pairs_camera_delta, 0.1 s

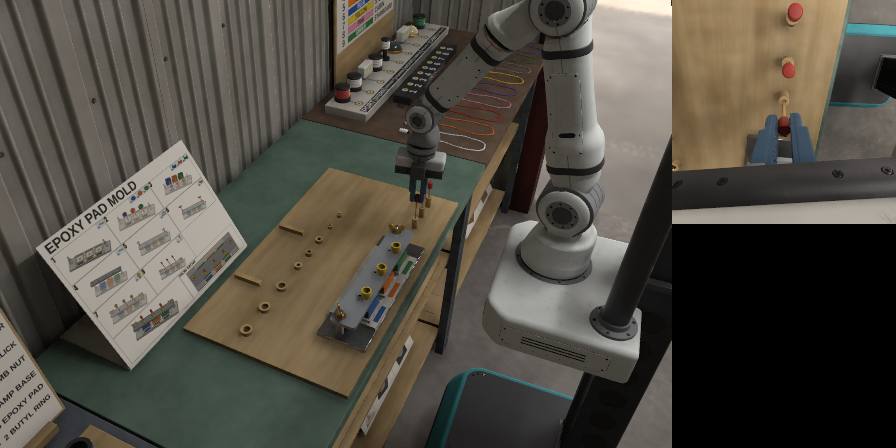R 197 -67 1482, 1 78 62, 96 17 -22, 12. Base. Camera 986, 0 -78 -63

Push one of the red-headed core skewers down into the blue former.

position x=-8 y=-23 z=-39 rotation rx=+0.0 ry=+0.0 rz=+0.0 grip=-4 | base forward=+0 left=+0 turn_left=+0.0
